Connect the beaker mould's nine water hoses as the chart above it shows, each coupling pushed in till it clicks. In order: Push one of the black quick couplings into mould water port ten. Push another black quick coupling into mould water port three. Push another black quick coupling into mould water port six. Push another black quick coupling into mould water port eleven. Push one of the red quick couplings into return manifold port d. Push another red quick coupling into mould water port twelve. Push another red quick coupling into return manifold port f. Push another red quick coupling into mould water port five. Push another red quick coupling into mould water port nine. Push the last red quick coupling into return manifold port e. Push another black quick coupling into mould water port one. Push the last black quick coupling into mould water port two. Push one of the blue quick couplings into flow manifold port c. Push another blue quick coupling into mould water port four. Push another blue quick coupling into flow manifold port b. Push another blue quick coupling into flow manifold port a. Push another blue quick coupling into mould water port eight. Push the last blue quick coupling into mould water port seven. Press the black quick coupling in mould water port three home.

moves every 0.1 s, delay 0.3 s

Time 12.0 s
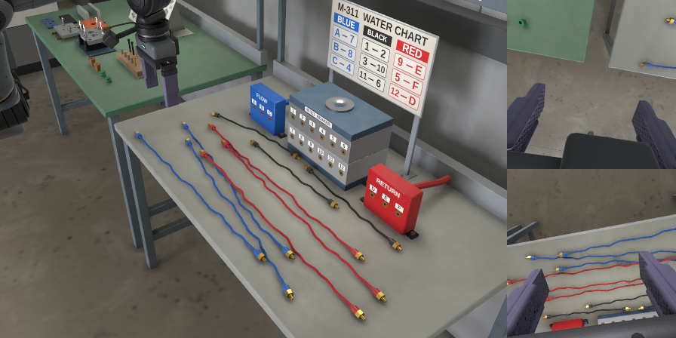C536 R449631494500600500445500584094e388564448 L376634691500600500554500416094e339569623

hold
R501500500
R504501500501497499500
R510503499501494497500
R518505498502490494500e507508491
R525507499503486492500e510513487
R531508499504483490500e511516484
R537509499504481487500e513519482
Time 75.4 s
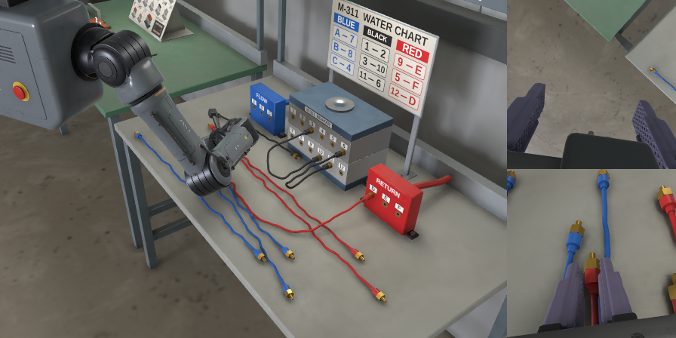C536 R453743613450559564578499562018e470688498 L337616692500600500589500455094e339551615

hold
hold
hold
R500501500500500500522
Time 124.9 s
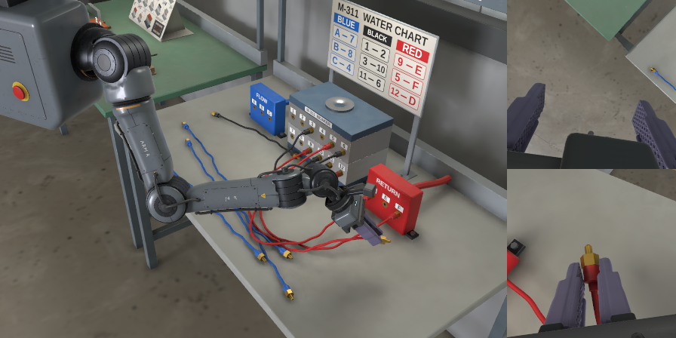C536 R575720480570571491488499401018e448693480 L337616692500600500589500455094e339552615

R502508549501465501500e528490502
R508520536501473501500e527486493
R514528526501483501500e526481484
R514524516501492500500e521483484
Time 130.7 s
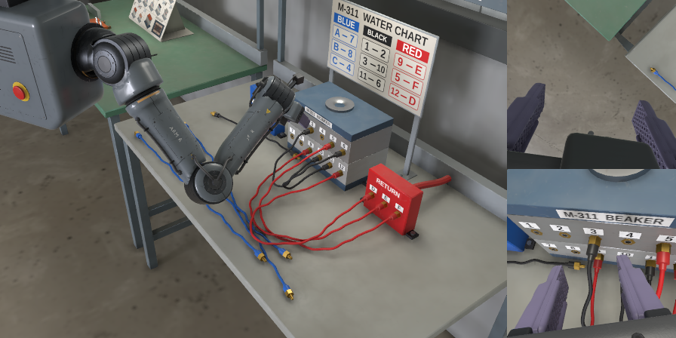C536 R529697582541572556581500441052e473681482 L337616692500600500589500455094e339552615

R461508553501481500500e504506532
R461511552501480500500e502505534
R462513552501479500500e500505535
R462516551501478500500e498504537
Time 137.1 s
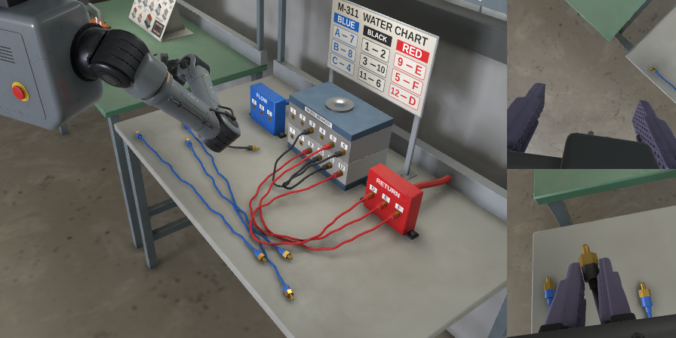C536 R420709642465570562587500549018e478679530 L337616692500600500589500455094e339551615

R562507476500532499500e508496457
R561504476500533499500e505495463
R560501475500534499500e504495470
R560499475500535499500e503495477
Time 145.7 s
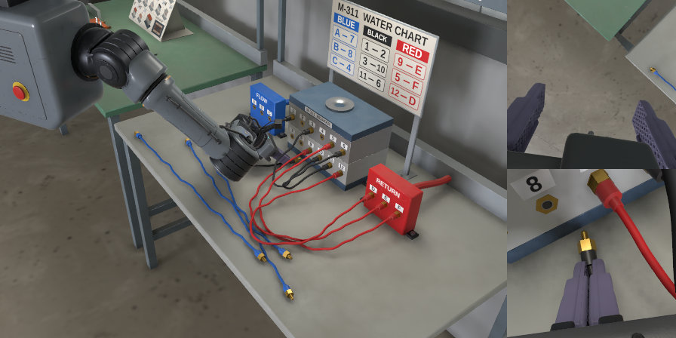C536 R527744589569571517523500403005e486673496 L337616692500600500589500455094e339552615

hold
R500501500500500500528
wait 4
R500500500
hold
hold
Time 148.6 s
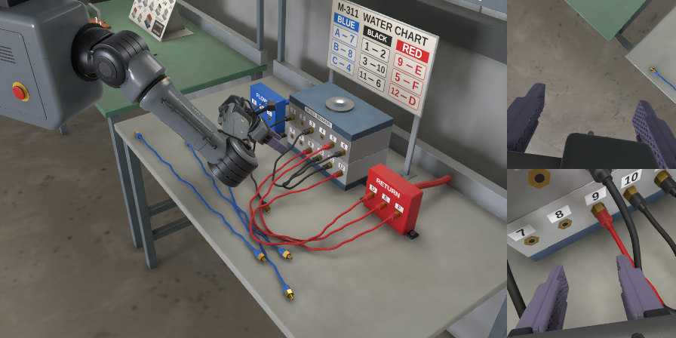C536 R521724587568571517524500403051e485673487 L337616692500600500589500455094e339552615

R477474449499513501500
R480487441499519502500
R483500438500524503500
R485516443500529504500
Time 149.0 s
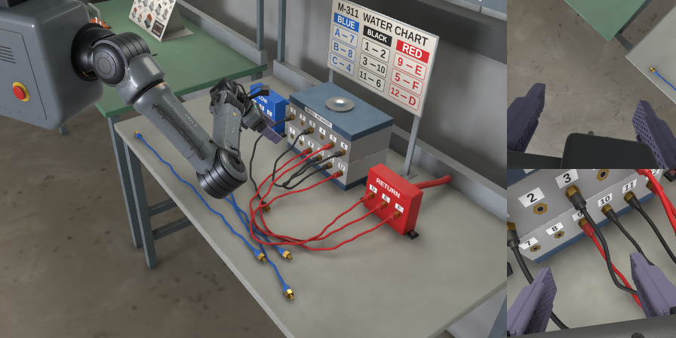C536 R513707574568572510515500401077e480672476 L337616692500600500589500455094e339552615

R487529451500533504500
R489540463500535504500
R491544473501533504500
R493536484501525503500
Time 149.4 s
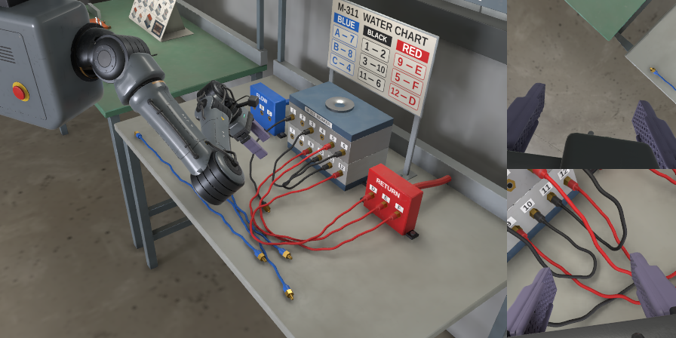C536 R506710548564576485477501403077e477668466 L337616692500600500589500455094e339552615

R496523492500515501500
R499510497500507500500
R500503499
hold
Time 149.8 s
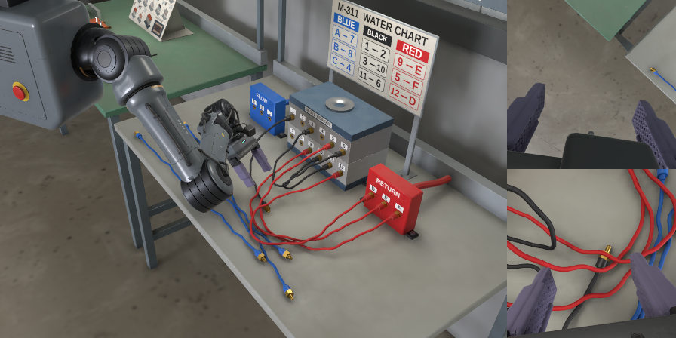C536 R502726538549579462439500421077e471676470 L337616692500600500589500455094e339552615

hold
hold
hold
hold
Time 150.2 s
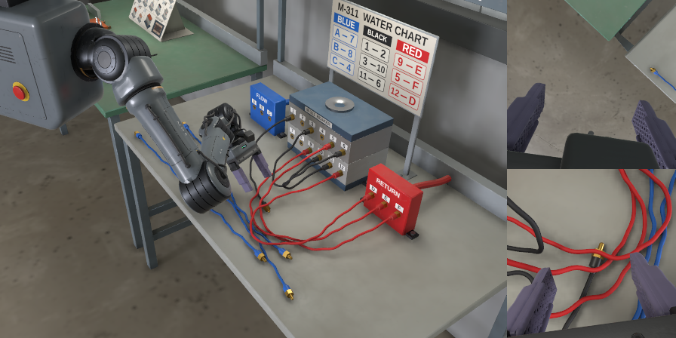C536 R502727538547579460436500423077e471676470 L337616692500600500589500455094e339552615

R501499500
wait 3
R502502493500507501479
R504504486500515501500
R505513482500520500500e477517503
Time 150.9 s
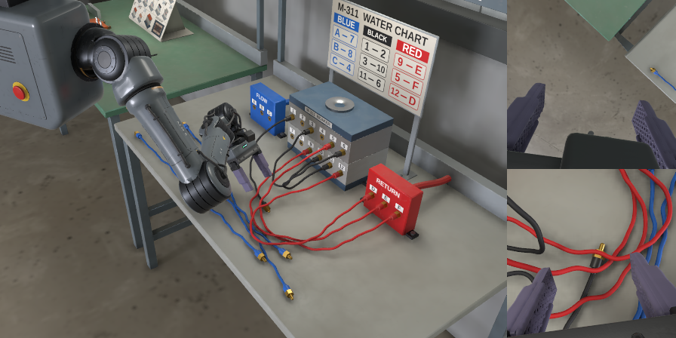C536 R502727538547579460436500423077e471676470 L337616692500600500589500455094e339552615

R505522481500521500500e465525506
R501529487500514500500e474518506
R500529496
R501522500
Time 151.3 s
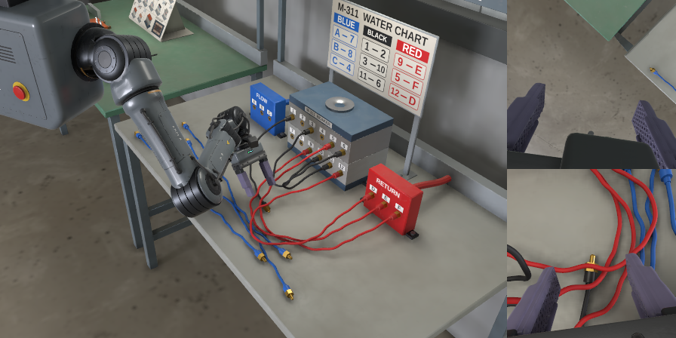C536 R504733531534579449417499444056e461683472 L337616692500600500589500455094e339552615

R501513501501500500466
R500507500
hold
R495504497499499501500
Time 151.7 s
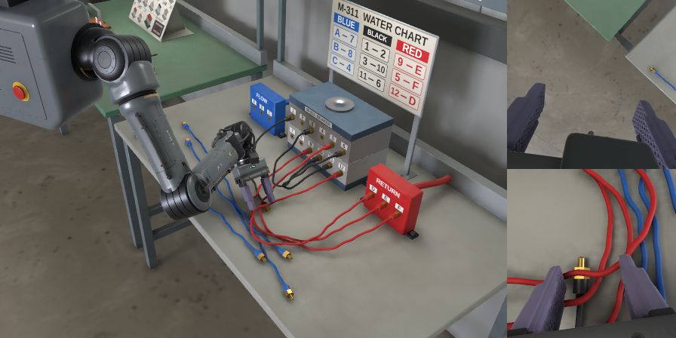C536 R505742530533579448415501447043e459685473 L337616692500600500589500455094e339551615

R494505498
R493508501
R491510504
R491511504
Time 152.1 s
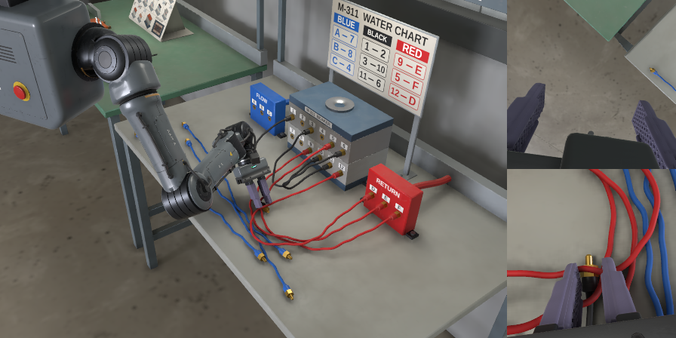C536 R506742530534579448415501447023e459685473 L337616692500600500589500455094e339551615

R491511502500500502490
R492511501501500503490
R492511501501499503490
hold
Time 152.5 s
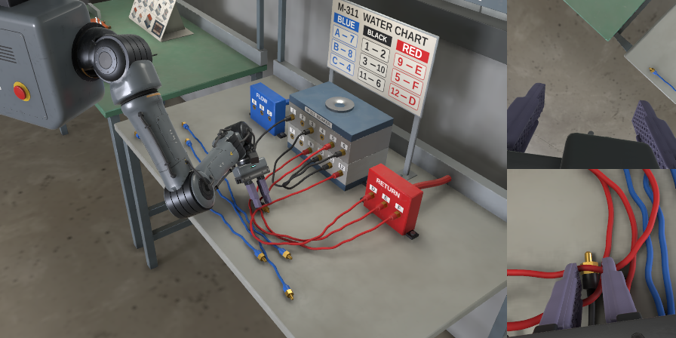C536 R505742531534578447415501447024e460685475 L338617692500600500589500455094e339551615

hold
R493512501502500502490
R494513501502500502490
R494513500502499502490
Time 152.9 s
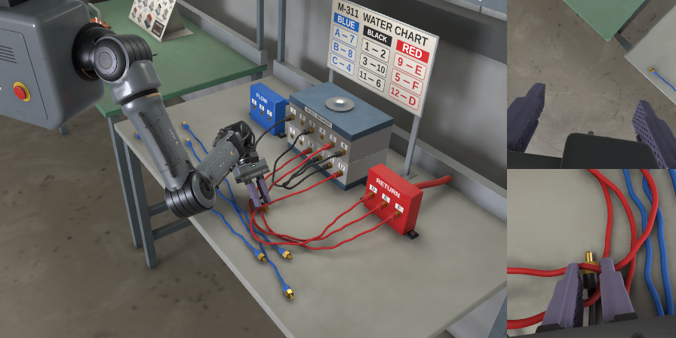C536 R505742531533578447415500447020e460685475 L338617691500600500589500455094e339551615

hold
hold
R496509498500500501490
hold
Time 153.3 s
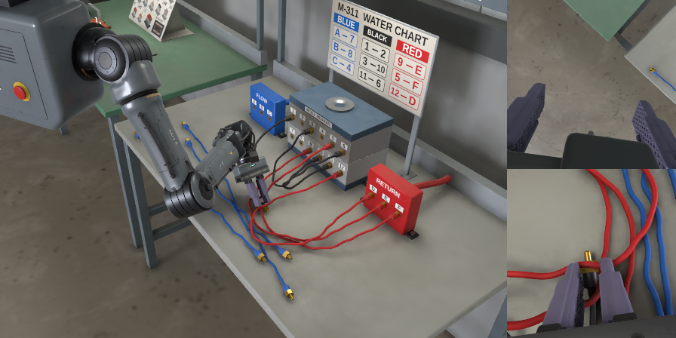C536 R504743532533579448415501447010e459686475 L338617692500600500589500455094e339552615

hold
hold
R498501500500500500500
hold
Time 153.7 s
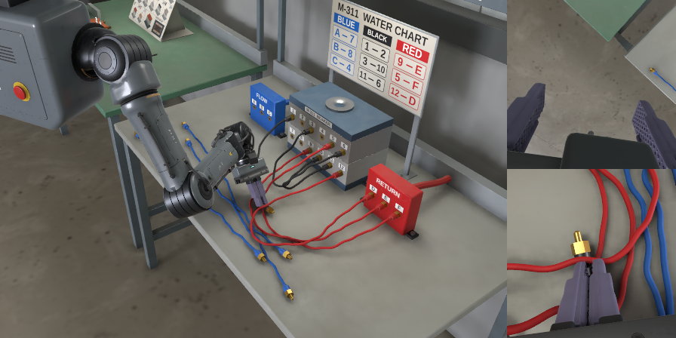C536 R504743532533579448415501447006e460686475 L337616692500600500589500455094e339552615

hold
hold
R499500500500500500500
hold
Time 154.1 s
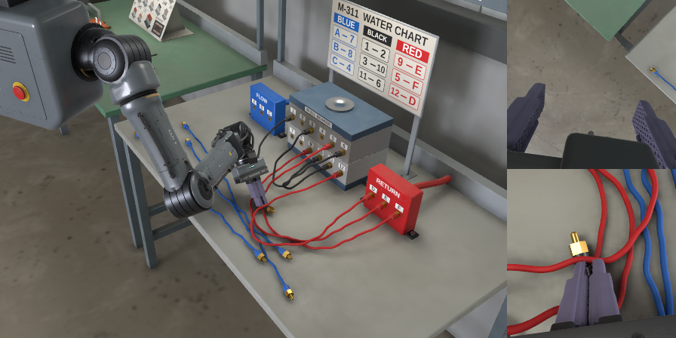C536 R504743532533578448415502448005e460686475 L337616692500600500589500455094e339552615

hold
hold
R500500500500500500500
hold
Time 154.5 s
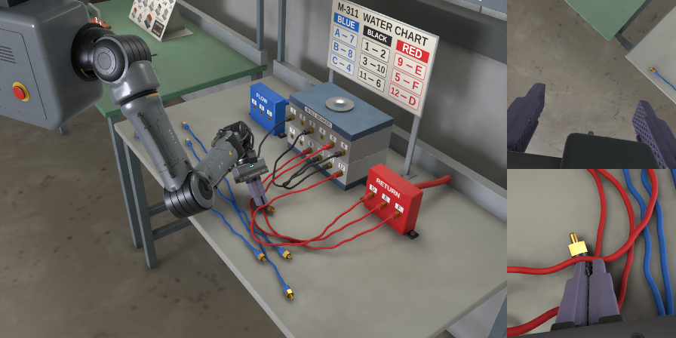C536 R504743532533578448415502448005e460686475 L337616692500600500589500455094e339551615

hold
hold
R499501500500500500540
R499501500500500500540
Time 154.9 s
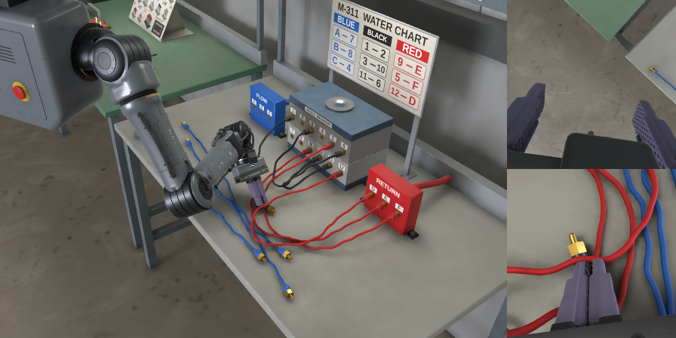C536 R504743533533578448414502448005e460686476 L337616692500600500589500455094e339551615

R499501500500500500540
R499501499500500500540
R500500499500500500540
R501500500500500500528
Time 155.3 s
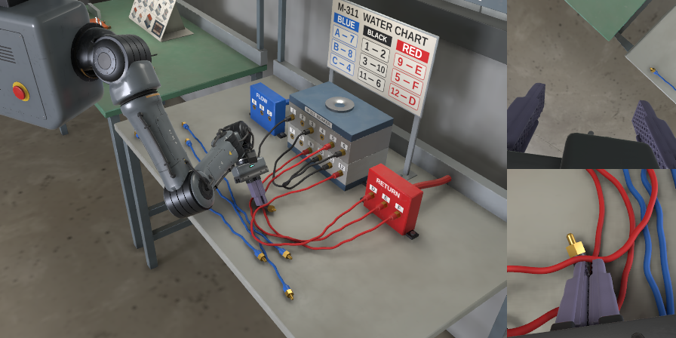C536 R504743533533578448414502448014e460686476 L337616692500600500589500455094e339551615

hold
hold
hold
hold
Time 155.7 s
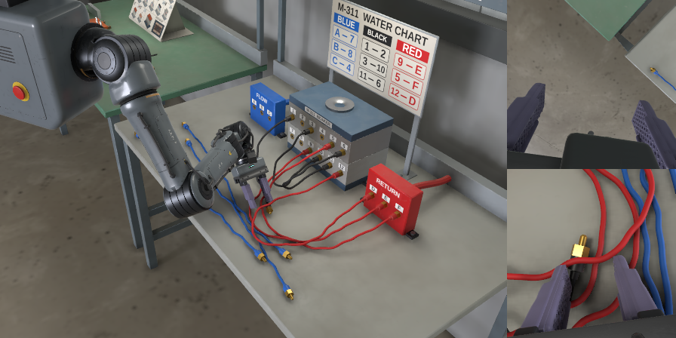C536 R504743532533578447414502448046e460686475 L337616692500600500589500455094e339551615

R500500500500499501500
R498495500500498503500
R497489500
R497481504e496503502
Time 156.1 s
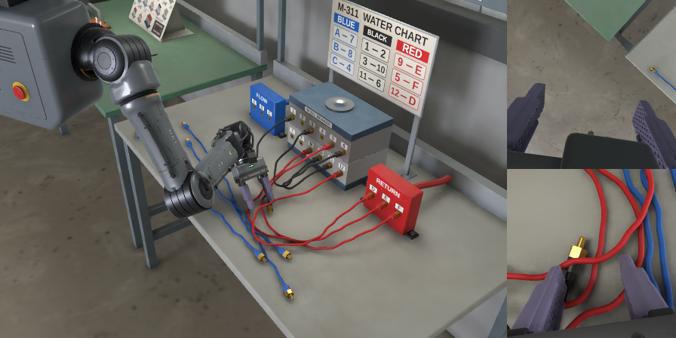C536 R504743533533579448415502448056e460686476 L337616692500600500589500455094e339551615

R498484505e495504504
hold
hold
hold
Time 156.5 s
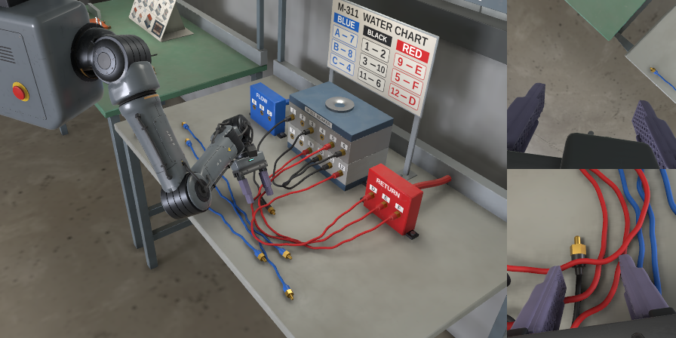C536 R503736534532579448415500447057e458687476 L337616692500600500589500455094e339551615

hold
R509500497497497499487
R518501492494495497500
R523507490494495495500
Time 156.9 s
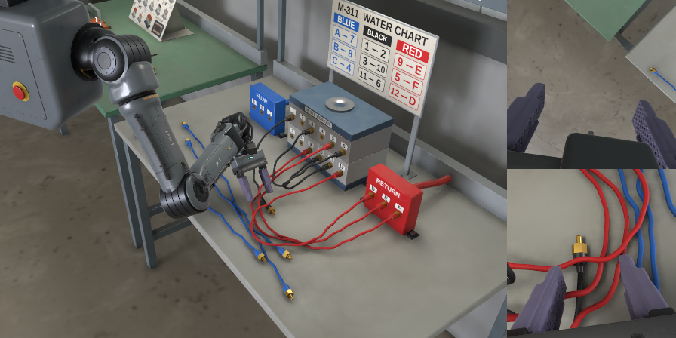C536 R503736534532579448415500447057e458687476 L337616692500600500589500455094e339551615

R521514491494495495500
R512515494
R504511499499499499500
R500509500500499500490
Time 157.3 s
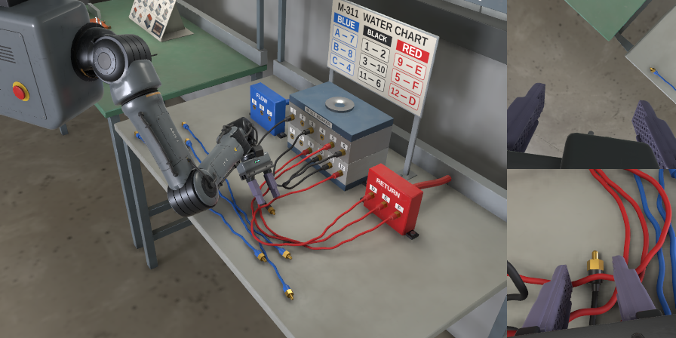C536 R512739530541572444419500441043e465683475 L337616692500600500589500455094e339551615

R500508499501499500490
R500507500502500500490
R500507500502500499490
R500506500502500499490
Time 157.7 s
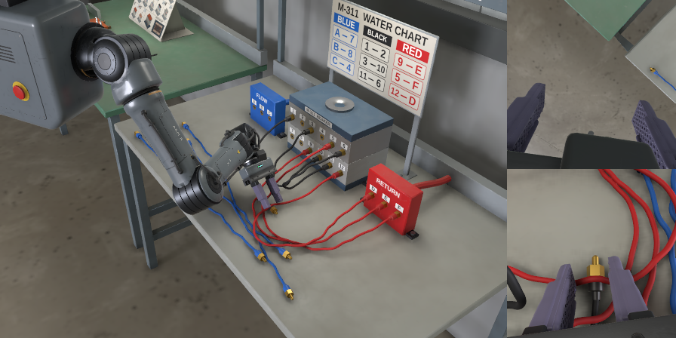C536 R513741530542571443420498440035e466683476 L337617692500600500589500455094e339551615

hold
R500506500501500500493
hold
R499506500
R497509503
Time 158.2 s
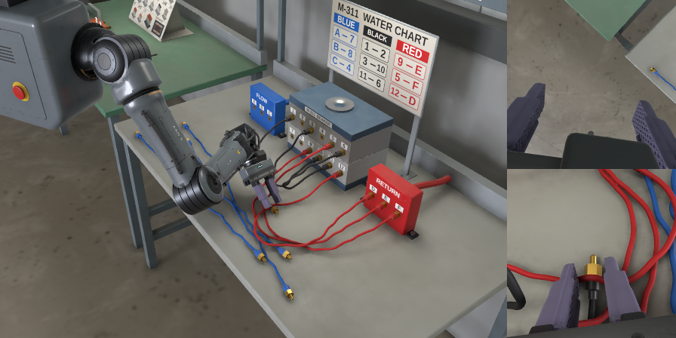C536 R513741530542570443420499440026e466683476 L337617692500600500589500455094e339551615

R495511506
R494512507
R495513506504500501490
hold
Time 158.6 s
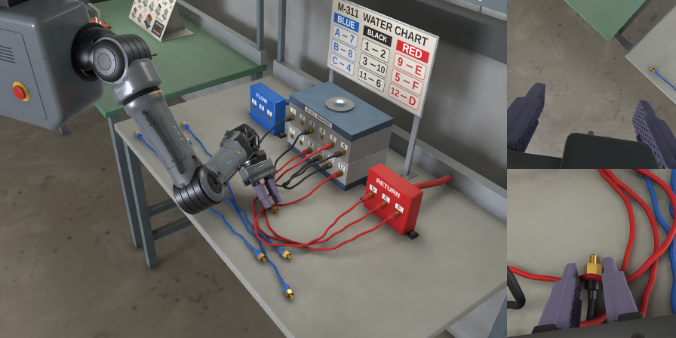C536 R513741530542569442420499440025e466683477 L338617691500600500589500455094e339551615

hold
R495513506504499501500
R495513505504499501490
R495513505504499501490
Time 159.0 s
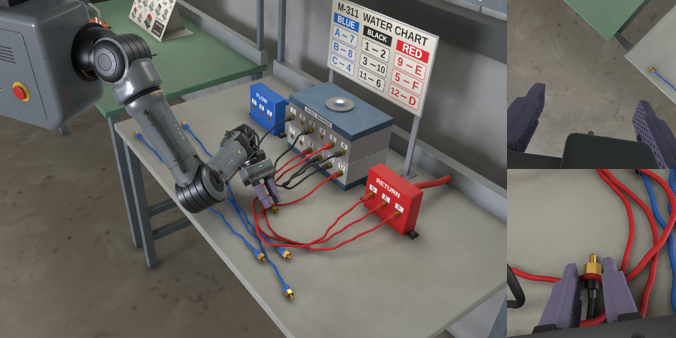C536 R512741530542569441420498441023e467683478 L338617691500600500589500455094e339551615

R495512505505499501490
hold
R497501502500500500490
R497502501500500501491
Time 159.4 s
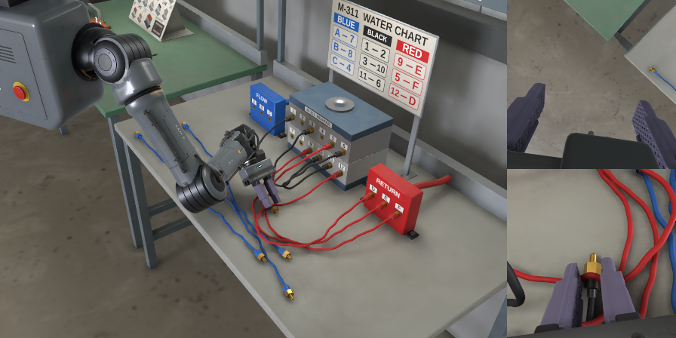C536 R512741530543568441420498440022e467683478 L338617691500600500589500455094e339551615

R499506500501500501495
hold
hold
R498503500501500501500
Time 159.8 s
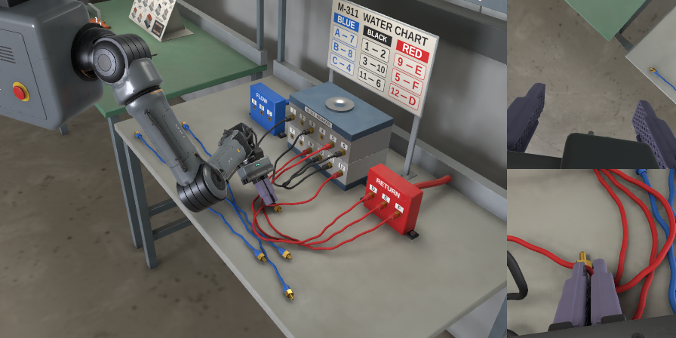C536 R512741532544568441420499440003e468683478 L337616692500600500589500455094e339552615

R498502500
R498501499
R499500499
hold
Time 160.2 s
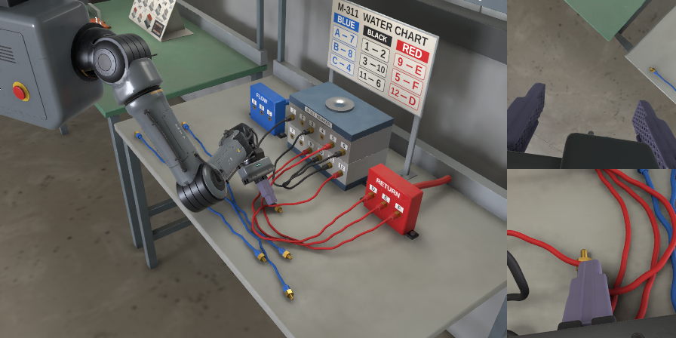C536 R512741531544568441420499440000e467683478 L337616692500600500589500455094e339551615

hold
hold
R500496500e500495500 L500496500e501495500
R500489500e500488500 L500489500e501488500
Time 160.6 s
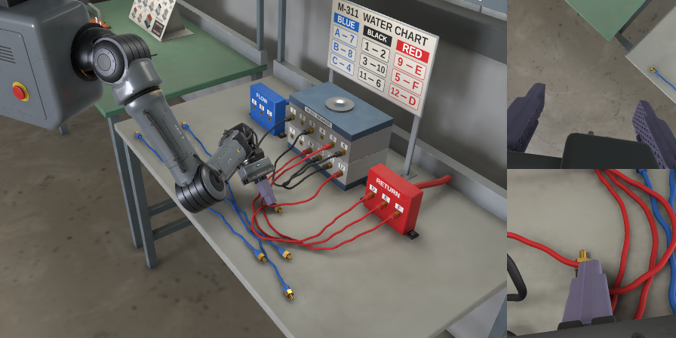C536 R512741531543569441420499440000e467683478 L337616692500600500589500455094e339551615

R500482501e500482500 L500482500e500482500
R500476501e500480500 L500477500e497479500
R500475500e500479499 L500475500e496478500
R500479500e500480500 L500478500e498480501
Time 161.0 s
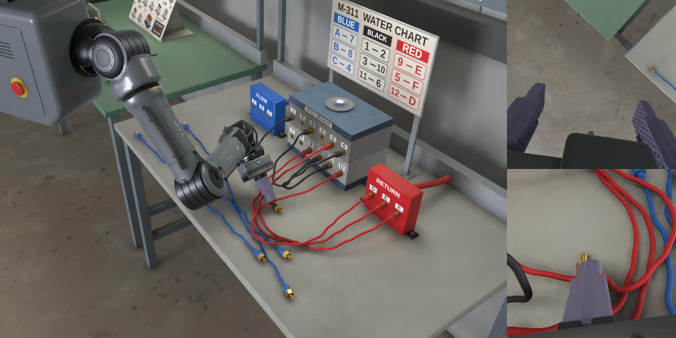C536 R512736531543569442420499440000e467678477 L337612692500600500589500455094e339547615

R500481500e500481500 L500481500e500481501
R500481500e500481500 L500481501e500481500
R500481500e500480500 L500481501e500480500
R500480500e500480500 L500480500e500480500
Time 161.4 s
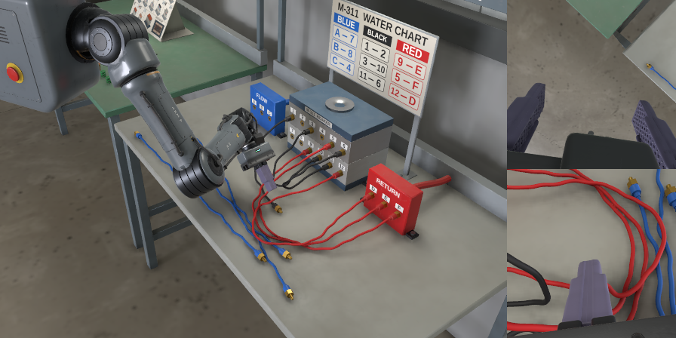C536 R512726531543569442420499440000e467669477 L337601692500600500589500455094e338538615

R500480500e500480500 L500480500e500480500
R500480500e500480500 L500480500e501480500
R500480500e500480500 L500480500e501480500
R500484500e500480501 L500483500e503481500
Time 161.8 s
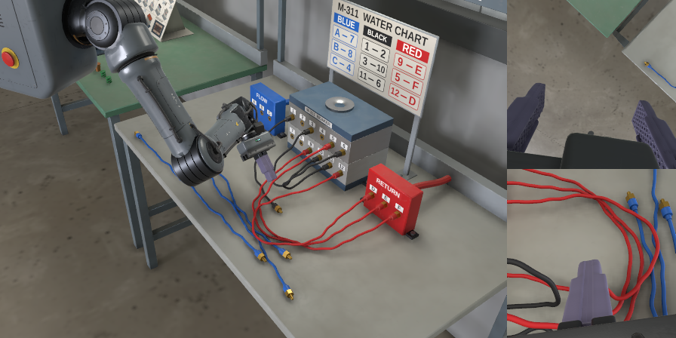C536 R512717531543569442420499440000e467661477 L337592692500600500589500455094e337529615

R500490500e500483502 L500490500e506484500
hold
hold
hold
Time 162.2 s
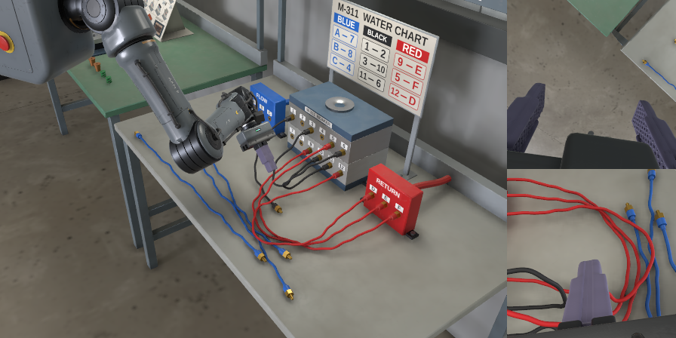C536 R512710531543569442420499440000e467652478 L337585692500600500589500455094e339520615

hold
hold
R499500503502495501500
R498500507504488503500
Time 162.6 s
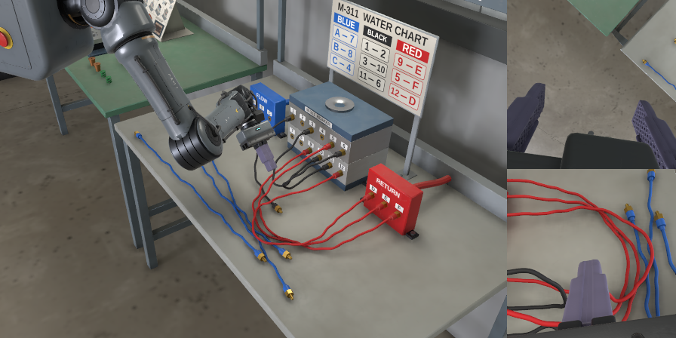C536 R512710531543569442420499440000e467652478 L337585692500600500589500455094e339520615

R497500512505479505500
R496500517506472507540
R495501519506469508500
R494502520505468508500
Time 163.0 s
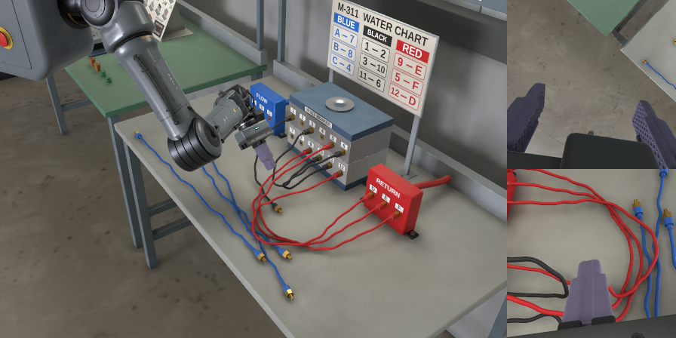C536 R511710534550573454433499426000e466650473 L337585692500600500589500455094e339520615

R494502519504468509500
R493502518503467509500
R492503517502468509500
R493502517501468508500
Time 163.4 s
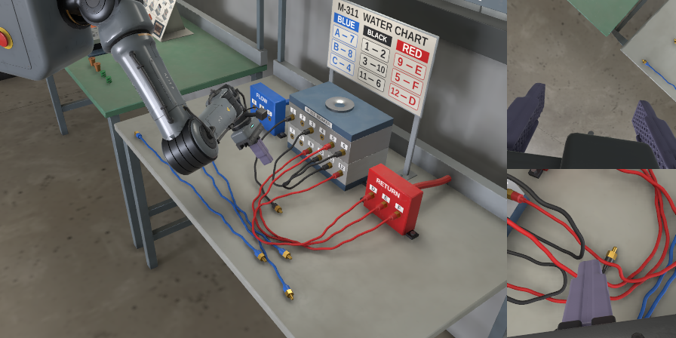C536 R509710543554583485475499403008e463646465 L337585692500600500589500455094e339520615

R493503517500467507500
R494504516498467507500e484514510
R495505515497468507500
R493505515497468507500
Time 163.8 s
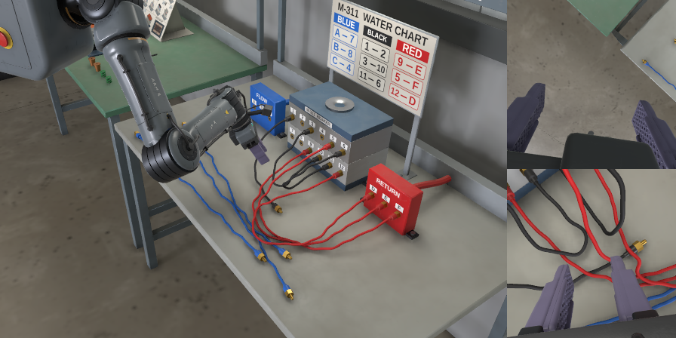C536 R505712551544589511525500403040e454649462 L337585692500600500589500455094e339520615

R494505513496467506500
R494506512496467505500
R494508512495467504500e528493512
R495509511495468503500e526494515
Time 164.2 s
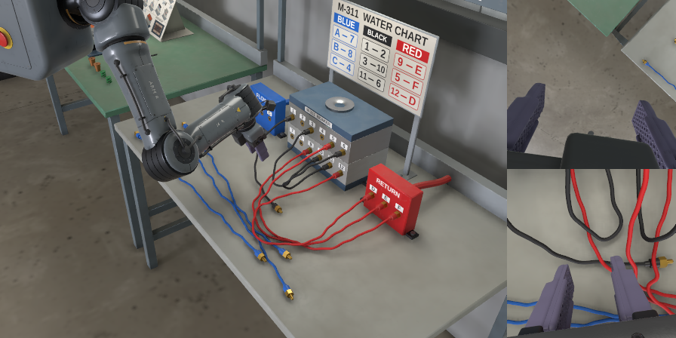C536 R503714557526593524568500427040e458651467 L337585692500600500589500455094e339520615

R495510511495468502500e525493516
R495512509495467502500e524493518
R495517508495467501500e520495519
R496521507496469500500e515498519
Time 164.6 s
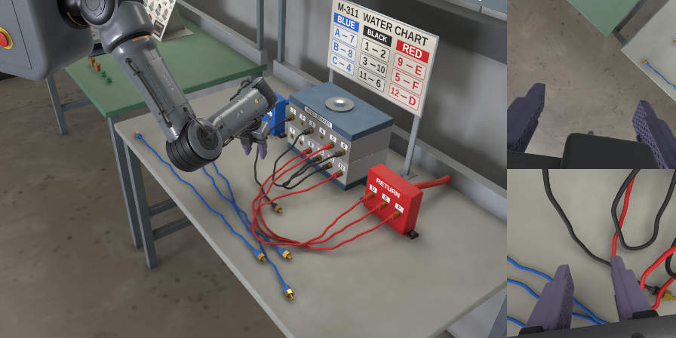C536 R500718562509596526595499469040e469648474 L337585692500600500589500455094e339520615

R497521505498477500500
R499518502499486500500
R500511500
R500503500500499500500
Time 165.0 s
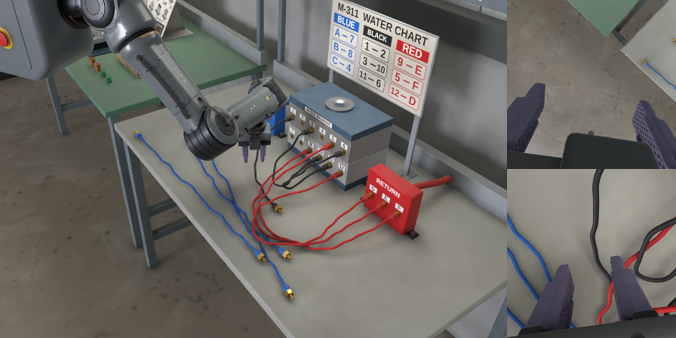C536 R498726565498598521599500513040e476647481 L337585692500600500589500455094e339520615

hold
R500500500
R500501500500500500486
R501506499
R502513498500499500500
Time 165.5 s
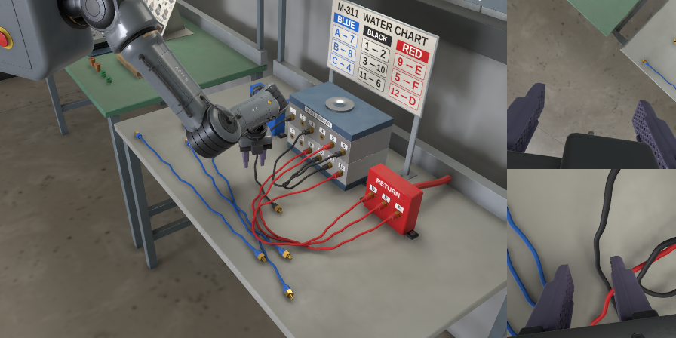C536 R498729565496598521598500519040e476647482 L337585692500600500589500455094e339520615

R502521496500498500500
R502527496500498500500
R502527497500498500500e494507506
R502522498
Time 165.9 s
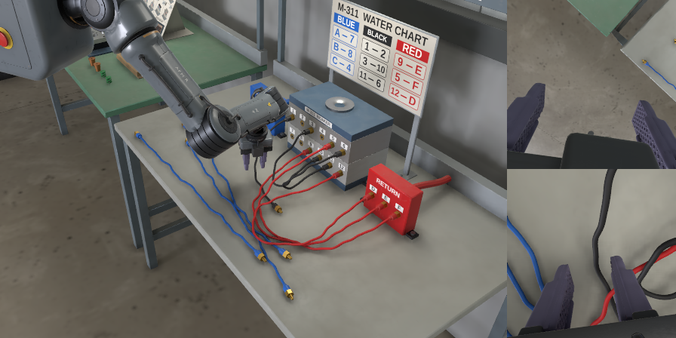C536 R499733565496598521598500520036e476648483 L337585692500600500589500455094e339520615

R501516499
R501510499
R500504500
hold
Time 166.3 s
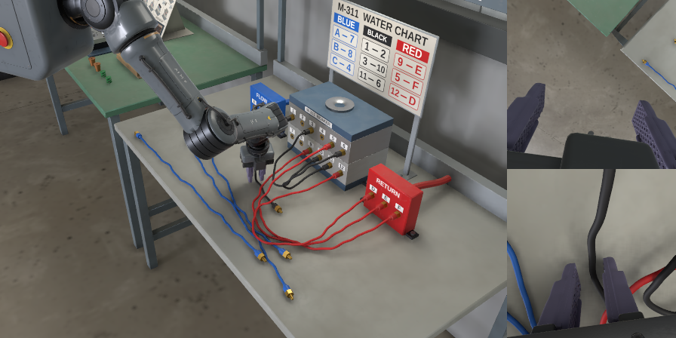C536 R500744563495598520598500522026e474650485 L337585692500600500589500455094e339520615

hold
R500500500500500500480
hold
hold
